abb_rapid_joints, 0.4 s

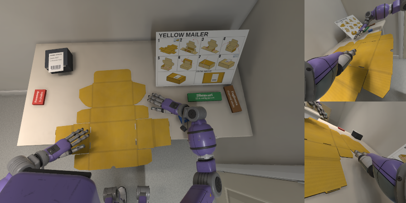R joints 51 38 -13 84 81 -67 -49, 542 -231 785, 6 24 -97, 61 76 22, 29, tips 56 104 74, 26 144 97, 4 152 104, -18 145 98. L joints 9 45 12 136 69 -69 -15, 349 200 841, -1 -19 -98, -74 66 -13, 29, tips 55 -104 74, 27 -143 97, 4 -153 102, -18 -145 97. Torso joints 390. Base. Camera 284 -153 1721, 32 -2 -95, -4 -100 1
T_ROB_R: MoveAbsJ [50.8,38.4,-13.5,83.9,81.2,-67.0,-48.5], vmax, fine, tool0;
T_ROB_R: g_MoveTo 29.1;
T_ROB_R: Set_thumb [55.7,103.9,74.3];
T_ROB_R: Set_index [26.4,143.5,96.7];
T_ROB_R: Set_middle [4.4,152.4,103.7];
T_ROB_R: Set_ring [-17.7,144.6,98.0];
T_ROB_L: MoveAbsJ [8.6,44.5,12.3,136.2,69.3,-69.1,-14.6], vmax, fine, tool0;
T_ROB_L: g_MoveTo 29.4;
T_ROB_L: Set_thumb [55.4,-103.8,74.4];
T_ROB_L: Set_index [27.2,-143.3,97.0];
T_ROB_L: Set_middle [4.3,-153.1,102.4];
T_ROB_L: Set_ring [-17.7,-144.6,97.4];
Set_torso [389.5];
Set_base [0.0,0.0,0.0];

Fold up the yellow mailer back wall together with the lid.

T_ROB_R: MoveAbsJ [62.6,33.0,-15.3,61.0,87.7,-72.9,-72.2], vmax, fine, tool0;
T_ROB_R: g_MoveTo 26.7;
T_ROB_R: Set_thumb [55.5,104.0,74.3];
T_ROB_R: Set_middle [4.5,151.7,103.7];
T_ROB_R: Set_ring [-17.6,144.0,97.7];
T_ROB_L: MoveAbsJ [2.3,43.0,10.2,135.5,75.4,-62.6,-36.6], vmax, fine, tool0;
T_ROB_L: g_MoveTo 29.2;
T_ROB_L: Set_thumb [55.4,-103.7,74.4];
T_ROB_L: Set_middle [4.4,-152.9,102.6];
T_ROB_L: Set_ring [-17.7,-144.1,97.6];
Set_base [0.0,0.2,0.0];
